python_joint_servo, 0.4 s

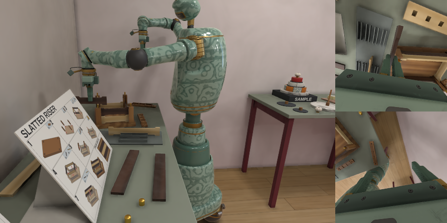R joints 166 62 -147 119 -96 106 -172, 361 -343 372, 0 -1 -100, -1 -100 1, 110. L joints 84 39 -82 74 116 -108 76, 564 278 174, 0 0 -100, 12 -99 0, 7. Torso joints 378. Base. Camera 181 1414 485, -1 -95 -31, -100 0 4
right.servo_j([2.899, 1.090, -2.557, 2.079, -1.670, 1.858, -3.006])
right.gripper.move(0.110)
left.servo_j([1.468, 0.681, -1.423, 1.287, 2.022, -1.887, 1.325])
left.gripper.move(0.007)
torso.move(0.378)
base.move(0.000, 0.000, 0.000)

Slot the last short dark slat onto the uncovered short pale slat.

right.servo_j([2.900, 1.091, -2.558, 2.079, -1.670, 1.857, -3.007])
left.servo_j([1.505, 0.497, -1.482, 1.326, 2.032, -1.879, 1.604])
left.gripper.move(0.000)
